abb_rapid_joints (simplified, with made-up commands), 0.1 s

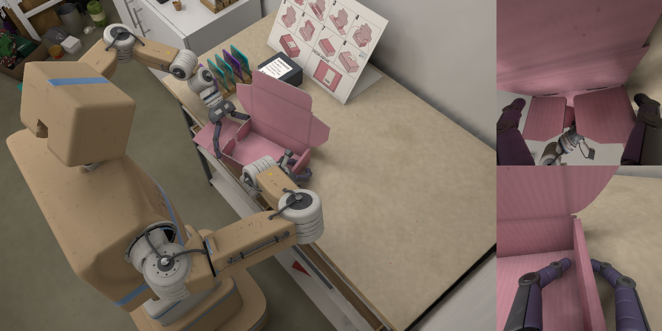R joints 88 18 -113 105 -51 -60 -110, 512 -116 866, 78 10 -61, 11 -99 -1, 25, tips 0 -21 145, 0 21 146. L joints 87 38 -109 92 -27 21 -29, 427 88 867, 2 -75 -67, 100 2 1, 126, tips 0 90 136, 0 -89 137. Torso joints 471. Base. Camera 60 -624 1968, 25 48 -84, 79 -60 -11
T_ROB_R: MoveAbsJ [88.0,17.6,-112.6,105.4,-51.1,-60.3,-110.4], v10, fine, tool0;
T_ROB_R: g_MoveTo 24.8;
T_ROB_R: Set_thumb [0.0,-20.7,145.4];
T_ROB_R: Set_index [0.0,20.7,146.2];
T_ROB_L: MoveAbsJ [86.6,37.8,-108.9,91.9,-26.8,21.3,-28.8], v10, fine, tool0;
T_ROB_L: g_MoveTo 126.1;
T_ROB_L: Set_thumb [0.0,89.6,136.3];
T_ROB_L: Set_index [0.0,-89.1,136.6];
Set_torso [470.8];
Set_base [0.0,0.0,0.0];

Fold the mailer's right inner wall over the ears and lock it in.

T_ROB_R: MoveAbsJ [87.4,17.1,-115.8,104.7,-45.8,-61.9,-113.1], v150, fine, tool0;
T_ROB_R: g_MoveTo 36.2;
T_ROB_R: Set_thumb [0.0,-32.1,149.0];
T_ROB_R: Set_index [0.0,21.2,145.9];
T_ROB_L: MoveAbsJ [86.7,37.5,-108.9,91.6,-26.9,21.4,-28.6], v20, fine, tool0;
T_ROB_L: Set_index [0.0,-88.7,136.8];
Set_torso [470.0];
Set_base [0.1,-0.1,0.0];
